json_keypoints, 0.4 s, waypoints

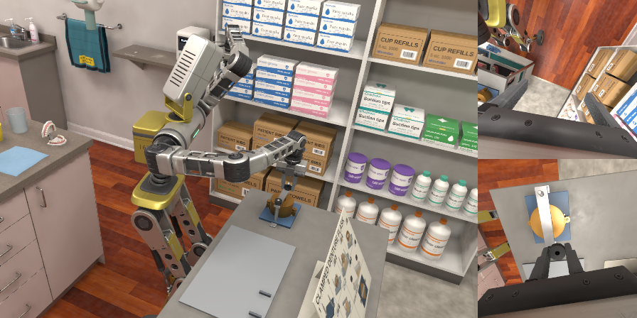R 505 -37 167, 0 0 -100, 100 -7 0, 29. L 131 465 402, 0 0 -100, 0 100 0, 110. Base. Camera 540 -1333 1052, -16 84 -52, 97 22 7
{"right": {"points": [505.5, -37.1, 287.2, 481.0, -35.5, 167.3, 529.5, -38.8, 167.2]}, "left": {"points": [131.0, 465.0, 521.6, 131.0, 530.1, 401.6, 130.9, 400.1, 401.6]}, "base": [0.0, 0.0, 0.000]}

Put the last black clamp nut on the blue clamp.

{"right": {"points": [502.6, 30.7, 287.2, 485.3, 23.7, 167.2, 520.3, 38.4, 167.3]}, "left": {"points": [131.0, 465.2, 521.6, 131.0, 530.1, 401.6, 131.0, 400.1, 401.6]}}
